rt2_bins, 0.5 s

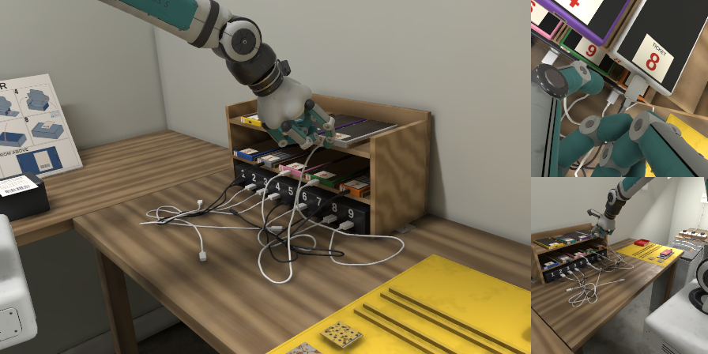R 690 -21 179, 57 0 -82, -11 -99 -8, 35, tips 0 -36 146, -21 7 89, 16 22 146, 13 2 114, 8 -7 116. Base. Camera 165 -793 459, 45 83 -34, 86 -50 -7

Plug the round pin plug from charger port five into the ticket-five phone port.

0 117 127 138 135 138 124 199 128 133 125 128 128 128 128 128 128 128 128 128 128 128 128 128 128 128
